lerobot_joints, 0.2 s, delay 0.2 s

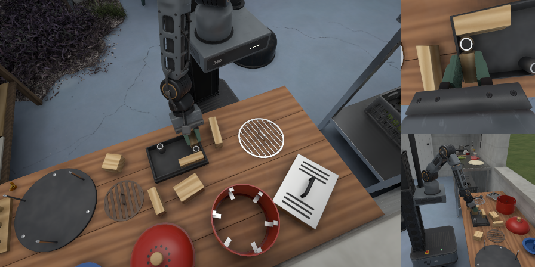R joints 45 39 120 -82 -19 -134, 418 -272 808, 49 -4 -87, -9 -100 -1, 25. Torso joints 491. Base. Camera 742 -362 1434, -46 17 -87, 44 90 -6
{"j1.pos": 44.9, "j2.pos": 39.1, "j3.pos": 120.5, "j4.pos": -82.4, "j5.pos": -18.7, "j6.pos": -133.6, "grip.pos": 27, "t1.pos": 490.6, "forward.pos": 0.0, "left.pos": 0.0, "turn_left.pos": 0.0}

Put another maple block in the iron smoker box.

{"j1.pos": 44.9, "j2.pos": 39.5, "j3.pos": 120.3, "j4.pos": -81.9, "j5.pos": -18.8, "j6.pos": -134.2, "grip.pos": 43, "t1.pos": 490.6, "forward.pos": 0.0, "left.pos": 0.0, "turn_left.pos": 0.0}
